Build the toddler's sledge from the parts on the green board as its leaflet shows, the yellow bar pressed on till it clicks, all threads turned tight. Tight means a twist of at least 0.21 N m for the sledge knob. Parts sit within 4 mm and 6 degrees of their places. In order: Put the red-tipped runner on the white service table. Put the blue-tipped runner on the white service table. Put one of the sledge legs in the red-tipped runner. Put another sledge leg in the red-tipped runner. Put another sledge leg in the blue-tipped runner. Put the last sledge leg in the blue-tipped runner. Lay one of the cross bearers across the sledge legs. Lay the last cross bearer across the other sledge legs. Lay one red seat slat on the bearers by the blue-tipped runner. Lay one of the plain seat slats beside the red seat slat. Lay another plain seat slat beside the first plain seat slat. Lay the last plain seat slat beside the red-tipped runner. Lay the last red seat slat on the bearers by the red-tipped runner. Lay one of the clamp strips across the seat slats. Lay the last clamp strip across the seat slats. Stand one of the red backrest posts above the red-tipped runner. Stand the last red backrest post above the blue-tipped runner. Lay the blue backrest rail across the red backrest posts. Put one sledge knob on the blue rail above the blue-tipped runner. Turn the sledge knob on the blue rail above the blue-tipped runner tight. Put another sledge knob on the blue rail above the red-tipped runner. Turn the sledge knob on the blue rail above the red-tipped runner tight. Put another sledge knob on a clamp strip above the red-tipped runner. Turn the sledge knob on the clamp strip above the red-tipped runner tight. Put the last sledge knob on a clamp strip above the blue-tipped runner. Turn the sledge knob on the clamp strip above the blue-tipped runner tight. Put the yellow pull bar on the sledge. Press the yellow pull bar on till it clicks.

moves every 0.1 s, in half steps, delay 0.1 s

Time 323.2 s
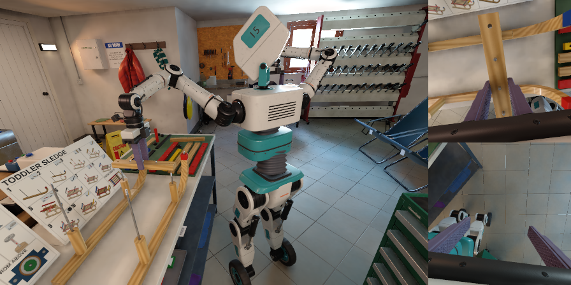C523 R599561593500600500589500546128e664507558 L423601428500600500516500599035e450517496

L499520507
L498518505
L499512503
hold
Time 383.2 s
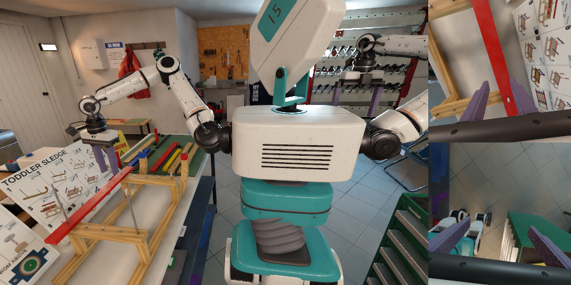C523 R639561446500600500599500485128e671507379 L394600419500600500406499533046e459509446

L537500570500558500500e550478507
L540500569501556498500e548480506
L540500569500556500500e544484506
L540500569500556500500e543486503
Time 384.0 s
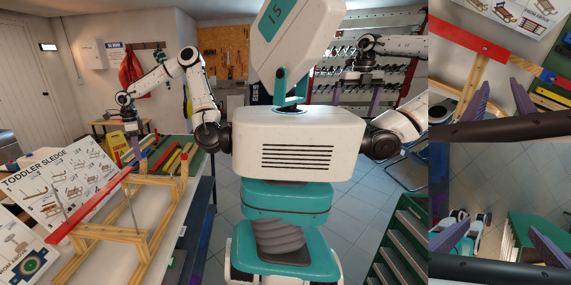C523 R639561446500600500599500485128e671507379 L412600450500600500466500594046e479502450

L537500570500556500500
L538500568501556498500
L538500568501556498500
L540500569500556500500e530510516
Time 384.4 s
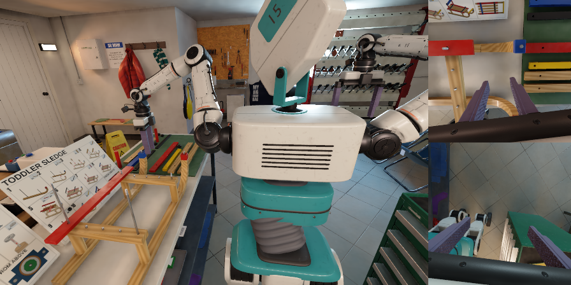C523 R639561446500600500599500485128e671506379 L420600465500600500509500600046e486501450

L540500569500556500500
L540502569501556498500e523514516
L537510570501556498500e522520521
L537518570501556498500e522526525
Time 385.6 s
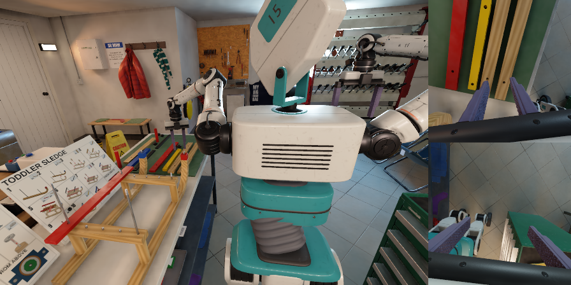C523 R639561446500600500599500485128e671507379 L446622512500600499599500515046e500523468

L531556557502546501500e507558523
L523540542502534501500e505544515
L511520523503518499500e504528509
L503506507e501508503
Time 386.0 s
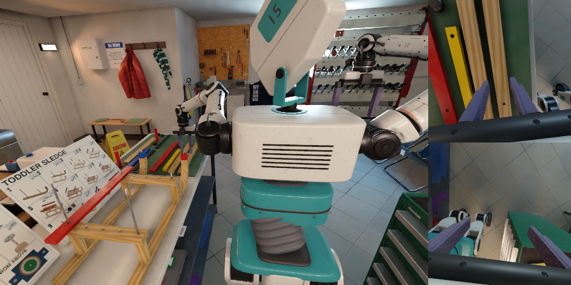C523 R639561446500600500599500485128e671507379 L453633523500600499599500483046e502536474

hold
hold
L500524500
L503546499
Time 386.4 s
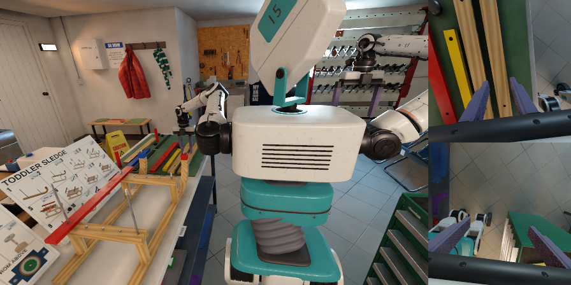C523 R639561446500600500599500485128e671507379 L453634523500600500598500483046e502537474

L503548499
L500538500e507534507
L500534500
L502530501
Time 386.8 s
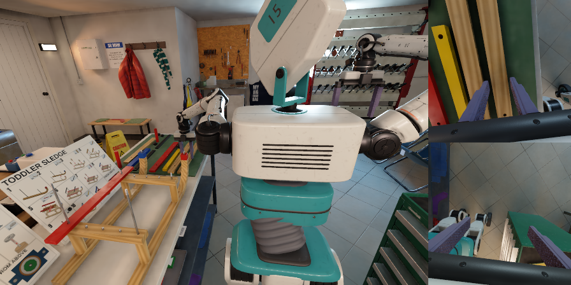C523 R639561446500600500599500485128e671507379 L453644523500600500598500483046e502544475

L500518500
hold
hold
L500500500500500500460
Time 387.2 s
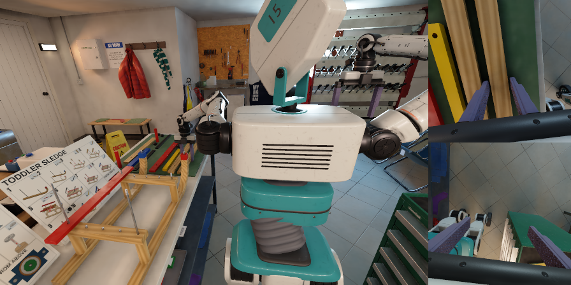C523 R639561446500600500599500485128e671506379 L453647523500600500598500483046e502547476

L500500500500500500460
L500500500500500500460
L500500500500500500460
L500500500500500500490
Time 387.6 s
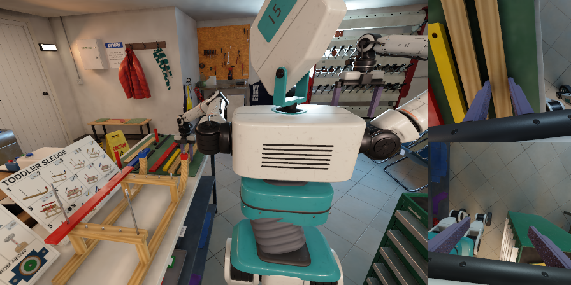C523 R639561446500600500599500485128e671507379 L453647523500600500599500483037e502547476

L500500500500500500490
L500500500500500500490
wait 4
L500476500
L500454500
L502446501
L500454500
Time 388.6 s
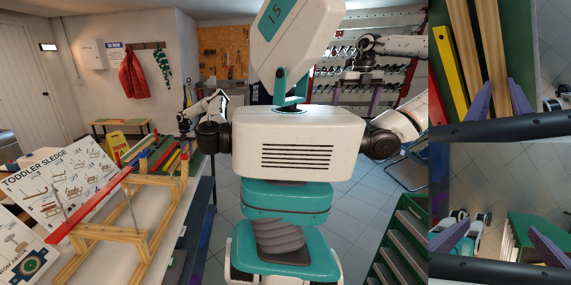C523 R639561446500600500599500485128e671506379 L453640523500600500598500483037e503544475

L499472502
hold
hold
hold
L500466500e500474493
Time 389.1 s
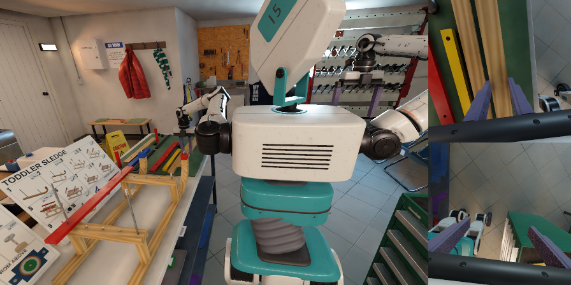C523 R639561446500600500599500485128e671506379 L453636523500600500598500483037e504541475

L499430497500496500500e503456488
L494402482500486500500e512446481
L488390469500474500500e515442476
L483386455500460500500e512440472
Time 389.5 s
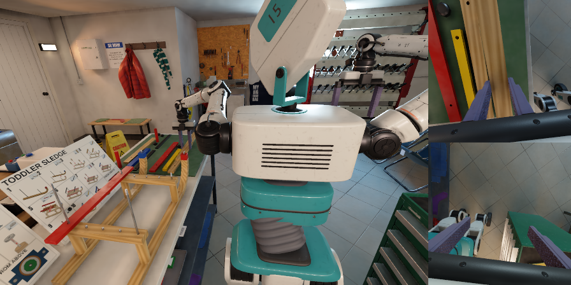C523 R639561446500600500599500485128e671506379 L452622521500600500599500488037e505533472

L477390441498450499500e513444471
L475394438498444499500e509448470
L475394438500444500500
L475394438500446500500
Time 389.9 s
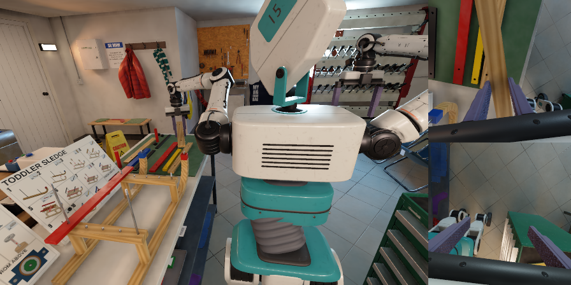C523 R639561446500600500599500485128e671506379 L448598510500600501597500524037e508520466

L476394436498446499500
L476394436498444499500e491462473
L475398438500444500500e489462472
L475414438500444500500e488470478
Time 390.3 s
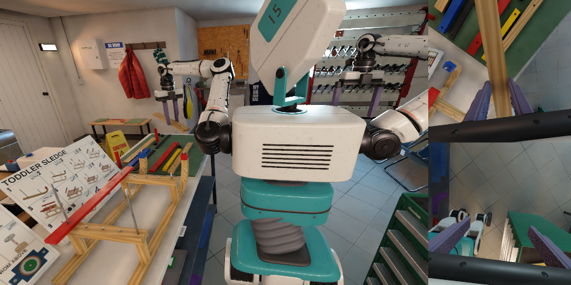C523 R639561446500600500599500485128e671507379 L442574495500600501578499563037e508511459

L474438435498444499500e488480485
L473468434497444501500e493490493
L474490435499442502500e497498498
L474498435500442500500e494500501
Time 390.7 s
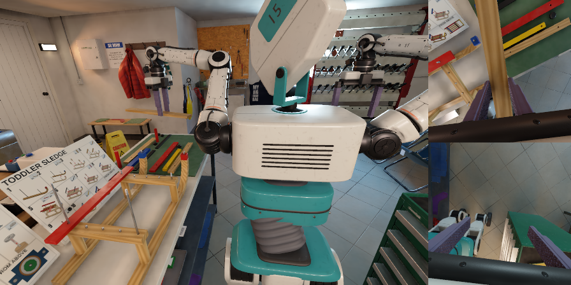C523 R639561446500600500599500485128e671506379 L437560481500600500543500590037e506507456

L474500435500444500500e489502503
L474500435499444502500e488502504
L474500435497442501500e485502505
L475500433498442499500e478502505
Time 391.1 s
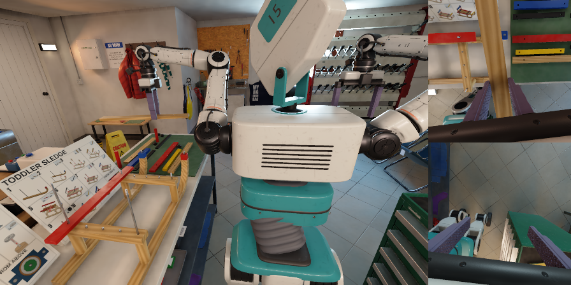C523 R639561446500600500599500485128e671507379 L431560466500600501499499600037e504507456

L474506432500442500500e477506507
L473526434499444502500e477512511
L474550435499444502500e475518518
L474572435499442502500e466528524
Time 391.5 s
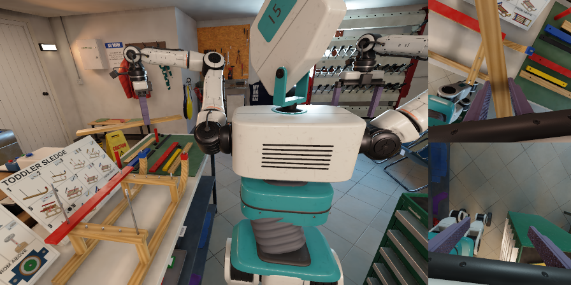C523 R639561446500600500599500485128e671507379 L425562451500600501456500590037e499508458

L474586435498442499500e460534527
L473592434498442499500e450536523
L473592434499444502500e445536520
L475592433499444502500e440538517
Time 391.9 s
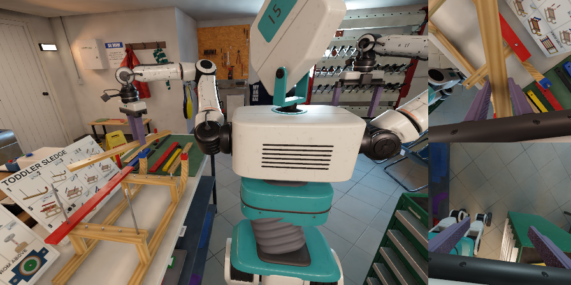C523 R639561446500600500599500485128e671507379 L419581437501600501420500561037e489515463

L478588437499444502500e437538511
L480572448497454501500e446532504
L486552461497468501500
L492526479499484502500
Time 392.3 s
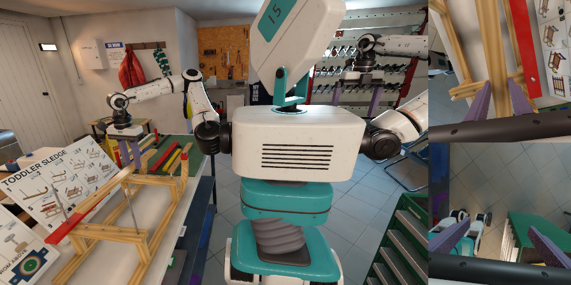C523 R639561446500600500599500485128e671507379 L413602422501600500402501521037e473523465

hold
hold
hold
L480500476
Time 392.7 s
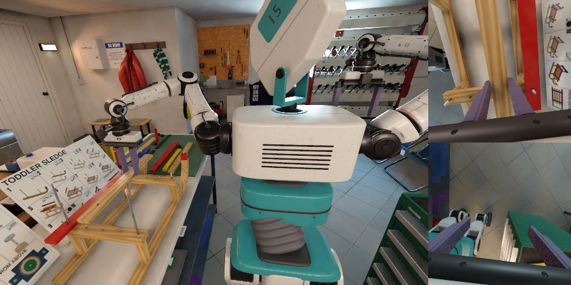C523 R639561446500600500599500485128e671507379 L413604421500600500401500517037e472524465

L463504454
L464518455
L475530468
L486530484
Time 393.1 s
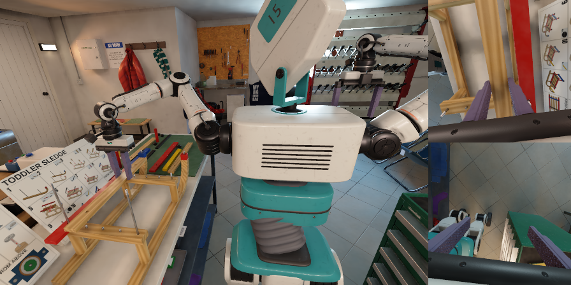C523 R638561446500600500599500485128e671507379 L407606413500600500401500517037e463524461

L496526495
hold
L501504498
hold
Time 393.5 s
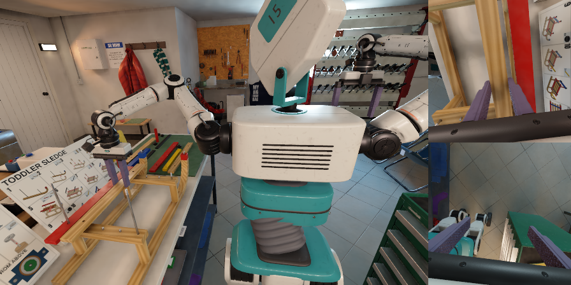C523 R639561446500600500599500485128e671507379 L405611411500600500401500517037e459526460

hold
hold
L500500500498498499500
L500502500
L500506500500498500500
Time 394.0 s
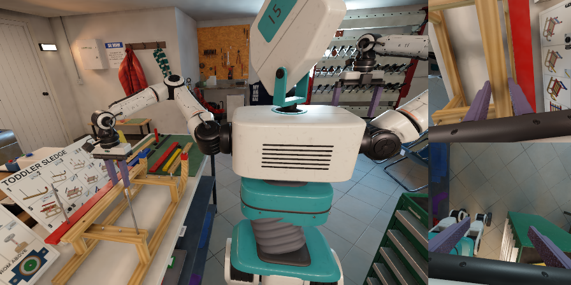C523 R639561446500600500599500485128e671507379 L405612411500600499401500516037e459526460

L500508500
L500510500
L500510500
hold
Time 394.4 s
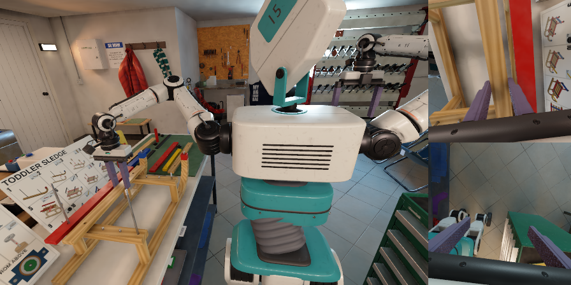C523 R639561446500600500599500485128e671507379 L405613411500600500401500516037e459527460

hold
hold
L500492500
L500484500
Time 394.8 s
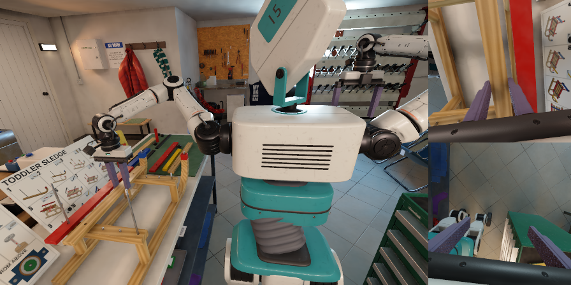C523 R639561446500600500599500485128e671507379 L405614411500600500401500515037e458527460

L500486500494500501500
L500492500492502502500
hold
hold
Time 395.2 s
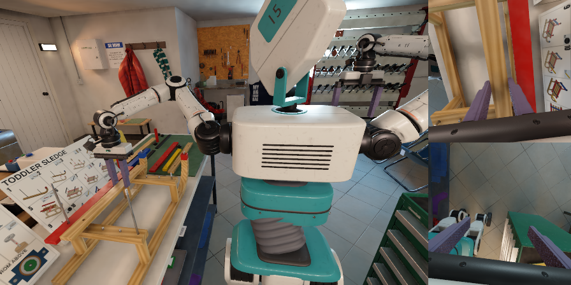C523 R639561446500600500599500485128e671507379 L405611411499600496401500516037e460527462

L501498498
hold
Le501494498
L500502500
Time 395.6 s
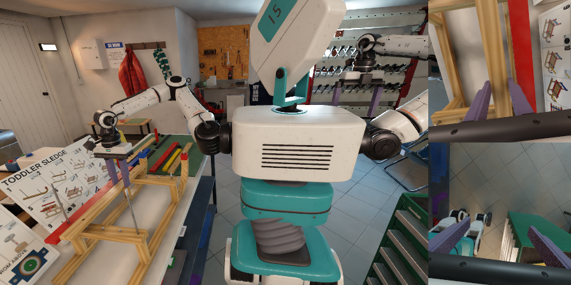C523 R639561446500600500599500485128e671507379 L405611411499600497401500516037e461527462

hold
L501506498
L500508500
L500510500
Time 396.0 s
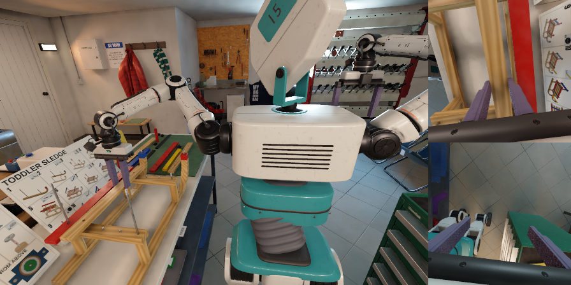C523 R639561446500600500599500485128e671506379 L405612411499600497401500516037e460527461

L500508500
L500504500
hold
L500500500
hold
L500498500
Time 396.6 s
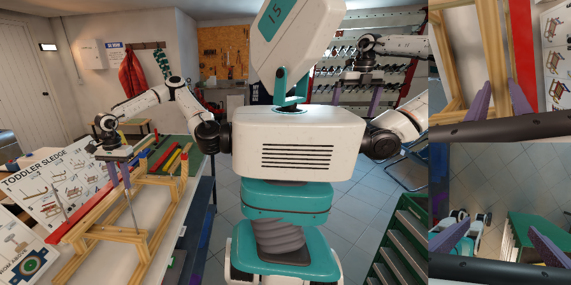C523 R639561446500600500599500485128e671506379 L405614411499600497401500516037e460527462

L500492500
L500486500
L502486501497500501500
L502490501494500501500
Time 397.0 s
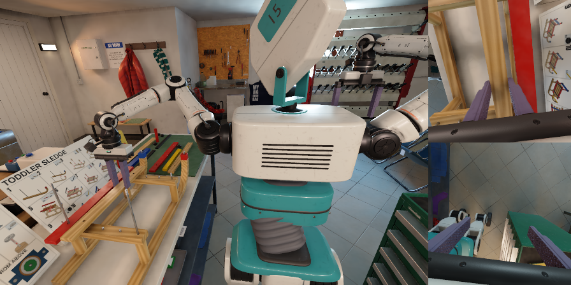C523 R639561446500600500599500485128e671506379 L405612411499600496401500516037e460527462

hold
L500498500498500499500
hold
hold
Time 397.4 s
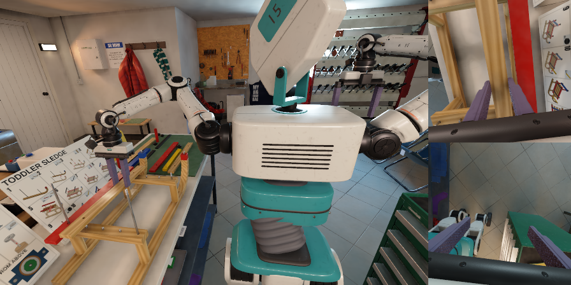C523 R639561446500600500599500485128e671506379 L405611411499600494401500516037e462528463

L500500500
L500504500
L500506500
L500508500
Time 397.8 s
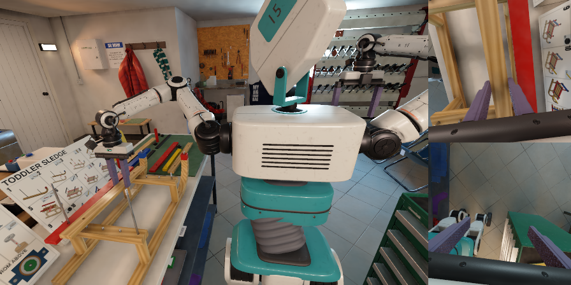C523 R639561446500600500599500485128e671506379 L405612411499600494401500516037e462528463

L500508500
L500508500
L500506500
L500498500
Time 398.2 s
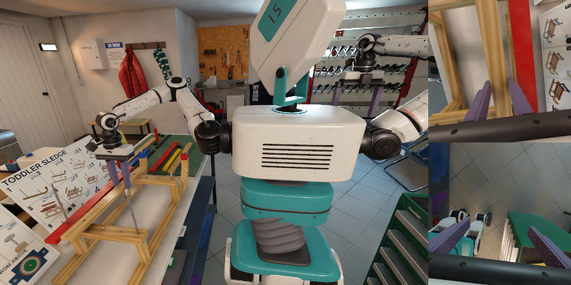C523 R639561446500600500599500485128e671506379 L405613411499600495401500516037e461528463

hold
L500498500
hold
hold
hold
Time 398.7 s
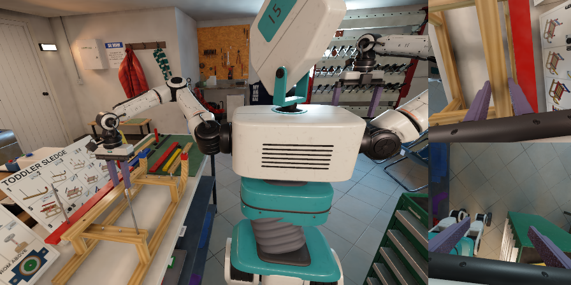C523 R639561446500600500599500485128e671506379 L405613411499600494401500516037e461529463

L500504500
L500508500
L501508498
hold
L500504500
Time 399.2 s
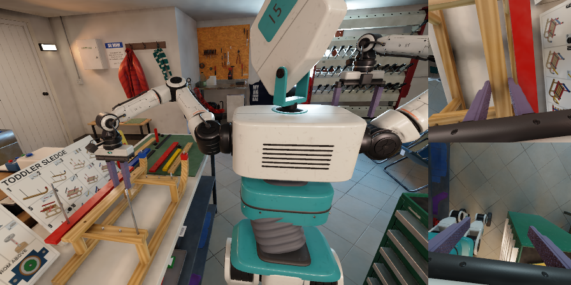C523 R639561446500600500599500485128e671506379 L405614411499600495401500516037e461528462

hold
L500500500500500500500
hold
hold
hold
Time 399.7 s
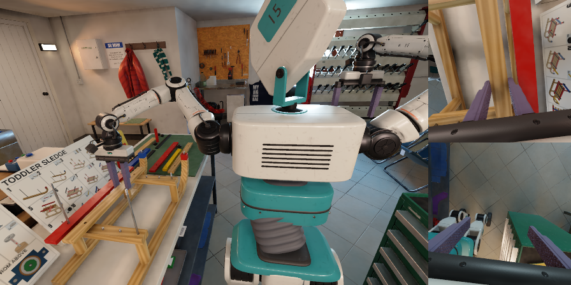C523 R639561446500600500599500485128e671506379 L405614411499600496401500516037e461528462

L500500500500500500510
L500500500500500500509
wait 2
L500498500
L500476500496500500500
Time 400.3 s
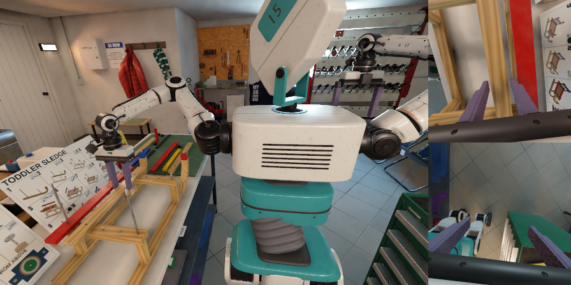C523 R639561446500600500599500485128e671506379 L405614411499600496401500516047e460528462

L501448503
L502436504
L502438504
L499460502
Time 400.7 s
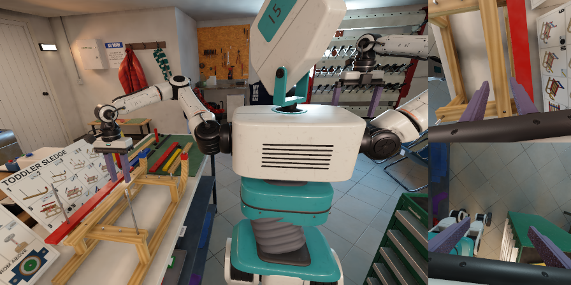C523 R639561446500600500599500485128e671506379 L405605412499600494401500516046e464527463

hold
L500500500
hold
L501500503500502500500
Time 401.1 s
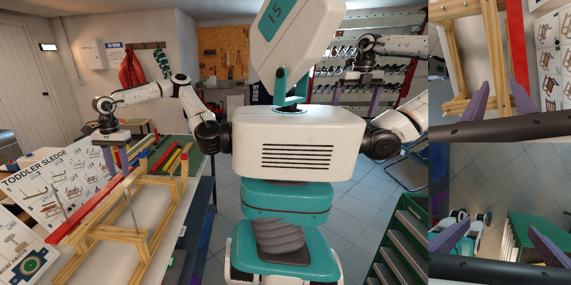C523 R639561446500600500599500485128e671506379 L405600412499600494401500516046e464525463

L506500518500514500500
L511500540500530500500e534488509
L515500556500544500500e549484511
L519500565500552500500
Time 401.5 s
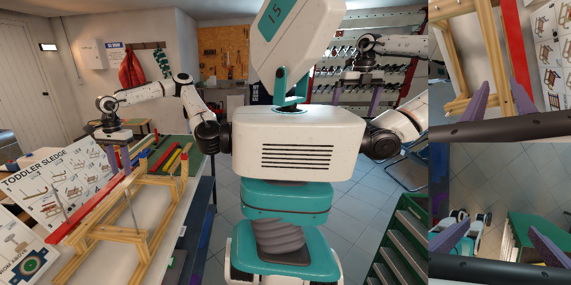C523 R639561446500600500599500485128e671506379 L407600416499600494404500527046e468524464

L521500569503556499500
L522500572503558499500
L522500572501556498500
L520500571501556498500e544488501
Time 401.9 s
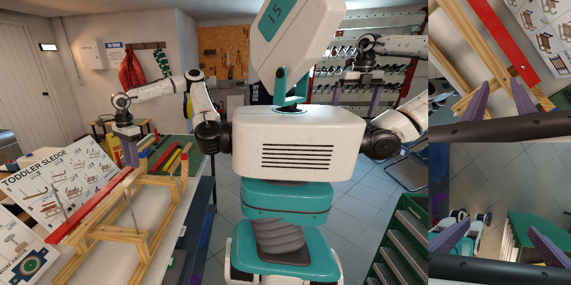C523 R639561446500600500599500485128e671506379 L411600431496600496424500565046e481522466

L520500571501556498500e542484497
L522500572501556498500e540488496
L522500572501556498500e535492496
L520500571501556498500e530492497
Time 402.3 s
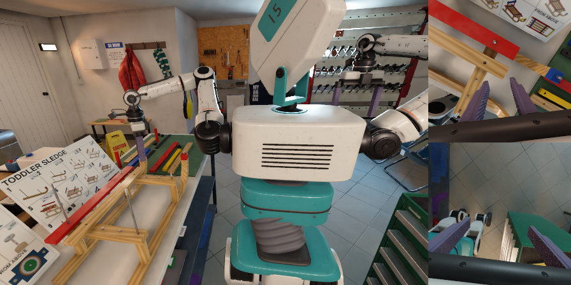C523 R639561446500600500599500485128e671506379 L416600447496600498459500591046e491520466

L520500571501556498500e525492497
L520500571501556498500e521494496
L522500572501556498500e519494495
L522500572501556498500
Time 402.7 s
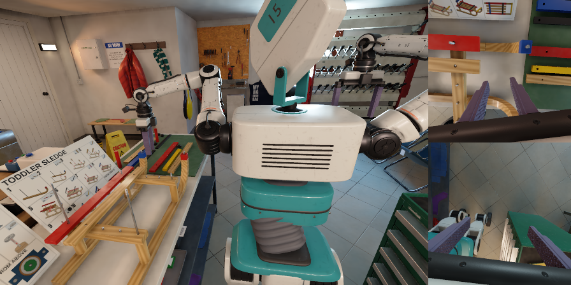C523 R639561446500600500599500485128e671506379 L421600463497600499502501600046e497518466

L522500572501556498500
L521502569501554498500
L521508569501554498500
L523514570501556498500e500502500
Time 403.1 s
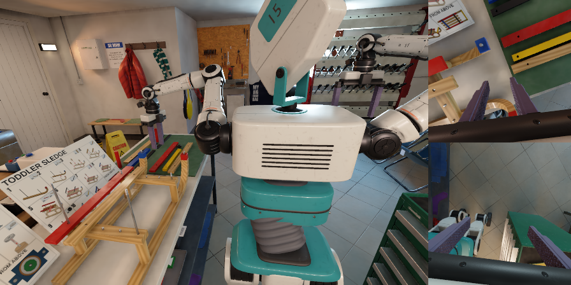C523 R639561446500600500599500485128e671506379 L425600479498600500544501590046e500518466

L522524572501556498500e495506504
L520534571500556500500e492514509
L521548569500556500500
L521556569501556498500
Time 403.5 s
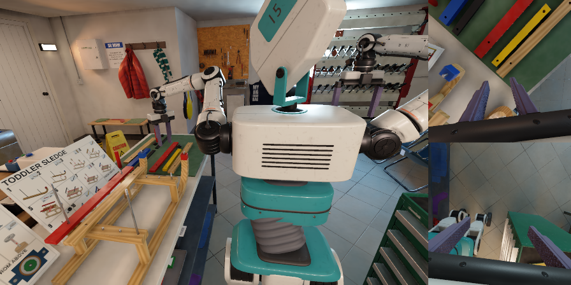C523 R639561446500600500599500485128e671506379 L431606497499600500581501558046e498522468

L520562571501556498500
L520568571500556500500
L521570569500556500500e480546518
L521568569501554498500e476548516
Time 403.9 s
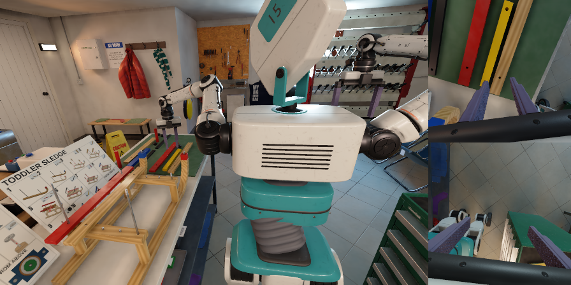C523 R639561446500600500599500485128e671507379 L435619511500600500597500523046e496530472

L517558560503546499500e479546515
L513546548502536501500e484540511
L508528529502522501500
hold
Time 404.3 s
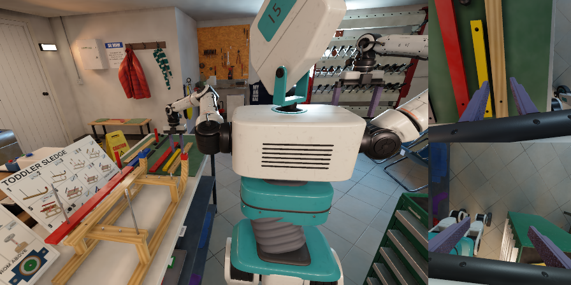C523 R639561446500600500599500485128e671506379 L439632524500600499599500487046e491541475

hold
hold
L487504502502500515500
L475508503505500534500
